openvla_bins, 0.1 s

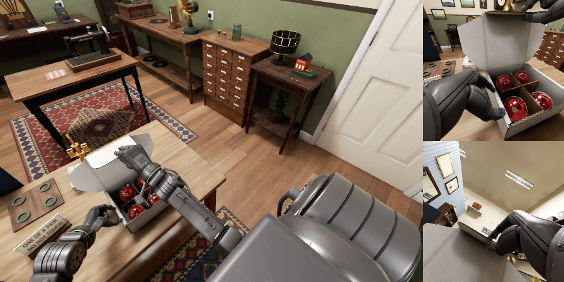R -297 42 602, -83 -13 55, -21 -83 -52, 0, tips 11 30 104, 14 44 106, 5 38 53, -9 36 47, -18 35 43. L -310 238 615, 46 22 86, 69 51 -51, 24, tips 13 -14 104, 13 -65 105, 5 -37 62, -9 -34 55, -18 -33 50. Base. Head -43 45. Camera 692, 0 -71 -71

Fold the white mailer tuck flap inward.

131 127 122 125 130 126 16 128 125 128 126 134 129 128 128 129 128 128 128 128 128 129 128 128 128 128 128 128 85 128 128 128 128 128 128 128 128 128 128 128 128 128 128 128 128 128 128 128 128
